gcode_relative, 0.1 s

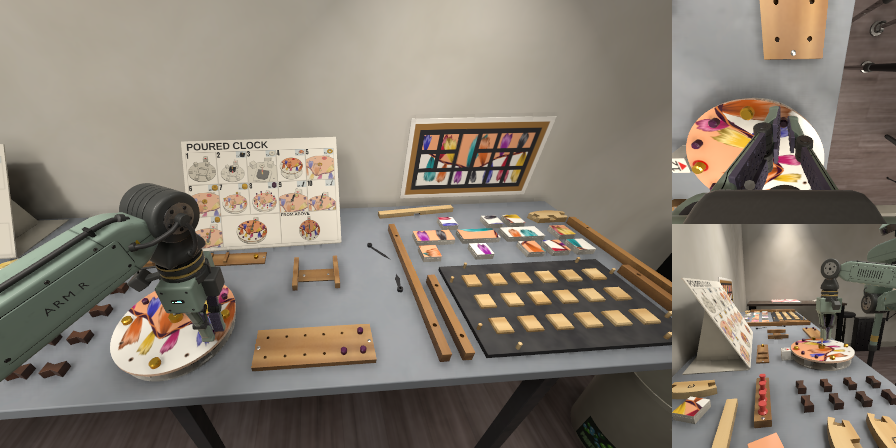R 560 222 929, 0 0 -100, -100 -3 0, 9. Base. Camera 245 -2 1364, 83 -2 -55, -2 -100 0

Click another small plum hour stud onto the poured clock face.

G91 G1 X-0.5 Y-0.5 Z-3.2 A0.0 B0.0 C0.0 S0.0
